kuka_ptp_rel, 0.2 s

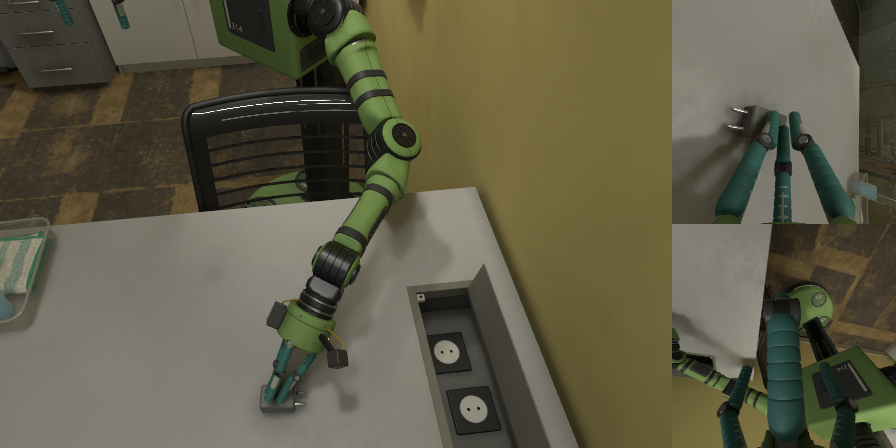R joints 148 -5 -128 53 -23 102 -136, 444 15 1175, 0 0 -100, 0 -100 0, 102. L joints 38 56 -29 59 68 -33 -100, 656 554 799, 82 9 -57, 57 6 82, 14. Torso joints 620. Camera 812 835 1578, -48 -42 -77, -63 77 -3

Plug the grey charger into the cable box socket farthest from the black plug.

R: PTP_REL {A1 -0.25, A2 -0.30, A3 -0.03, A4 -0.54, A5 -0.02, A6 0.20, A7 -0.07}
R: GRIP(102.0)
L: PTP_REL {A1 -0.75, A2 1.12, A3 -0.19, A4 1.38, A5 -0.13, A6 -1.64, A7 1.29}
L: GRIP(12.6)
